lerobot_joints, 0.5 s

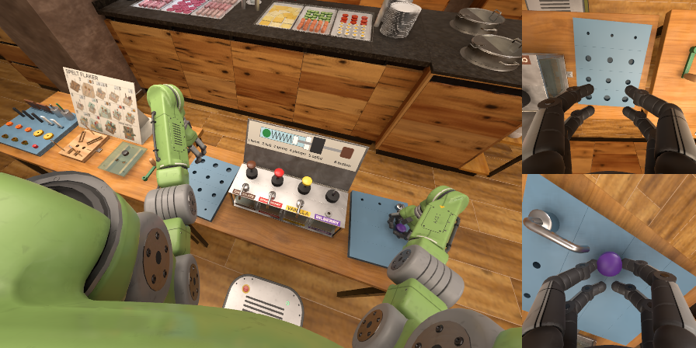R joints 30 6 56 21 149 100 -93, 499 -436 47, 0 0 -100, -84 -54 0, 30, tips 18 -22 146, 18 24 146, -18 11 143, -18 -12 143. L joints 28 -3 75 40 122 145 1, 487 415 230, 0 0 -100, 4 100 0, 44, tips 18 30 146, 18 -30 147, -18 -30 147, -18 30 147. Torso joints 783. Base. Camera 101 20 836, 52 16 -84, 28 -96 0
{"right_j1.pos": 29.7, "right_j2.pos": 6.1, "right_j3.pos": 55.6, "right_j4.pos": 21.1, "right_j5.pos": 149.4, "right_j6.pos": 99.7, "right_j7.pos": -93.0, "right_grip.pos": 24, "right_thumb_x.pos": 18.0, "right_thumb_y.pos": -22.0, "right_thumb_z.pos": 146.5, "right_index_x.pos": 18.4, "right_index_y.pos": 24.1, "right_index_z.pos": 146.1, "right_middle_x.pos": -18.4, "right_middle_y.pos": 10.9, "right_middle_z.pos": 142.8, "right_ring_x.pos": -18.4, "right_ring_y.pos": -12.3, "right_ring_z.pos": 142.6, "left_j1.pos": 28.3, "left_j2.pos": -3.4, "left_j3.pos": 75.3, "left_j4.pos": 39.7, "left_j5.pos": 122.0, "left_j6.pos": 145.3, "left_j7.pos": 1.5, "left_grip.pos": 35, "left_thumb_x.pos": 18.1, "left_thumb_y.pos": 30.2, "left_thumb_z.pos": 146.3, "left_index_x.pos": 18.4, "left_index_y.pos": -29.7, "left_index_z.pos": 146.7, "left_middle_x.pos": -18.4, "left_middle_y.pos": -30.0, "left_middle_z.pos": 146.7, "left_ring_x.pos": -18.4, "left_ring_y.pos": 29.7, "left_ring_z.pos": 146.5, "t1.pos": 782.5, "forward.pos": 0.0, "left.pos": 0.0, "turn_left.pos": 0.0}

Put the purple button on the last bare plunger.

{"right_j1.pos": 26.8, "right_j2.pos": 1.0, "right_j3.pos": 62.1, "right_j4.pos": 24.8, "right_j5.pos": 146.3, "right_j6.pos": 106.5, "right_j7.pos": -82.1, "right_grip.pos": 12, "right_thumb_x.pos": 18.9, "right_thumb_y.pos": -11.0, "right_thumb_z.pos": 143.2, "right_index_x.pos": 18.4, "right_index_y.pos": 9.1, "right_index_z.pos": 142.0, "right_middle_x.pos": -18.4, "right_middle_y.pos": 8.4, "right_middle_z.pos": 142.5, "right_ring_x.pos": -18.4, "right_ring_y.pos": -9.4, "right_ring_z.pos": 142.6, "left_j1.pos": 28.3, "left_j2.pos": -3.3, "left_j3.pos": 75.3, "left_j4.pos": 39.7, "left_j5.pos": 122.1, "left_j6.pos": 145.3, "left_j7.pos": 1.5, "left_grip.pos": 35, "left_thumb_x.pos": 18.1, "left_thumb_y.pos": 30.3, "left_thumb_z.pos": 146.3, "left_index_x.pos": 18.4, "left_index_y.pos": -29.8, "left_index_z.pos": 146.7, "left_middle_x.pos": -18.4, "left_middle_y.pos": -30.1, "left_middle_z.pos": 146.7, "left_ring_x.pos": -18.4, "left_ring_y.pos": 29.8, "left_ring_z.pos": 146.5, "t1.pos": 782.6, "forward.pos": 0.1, "left.pos": 0.0, "turn_left.pos": 0.0}
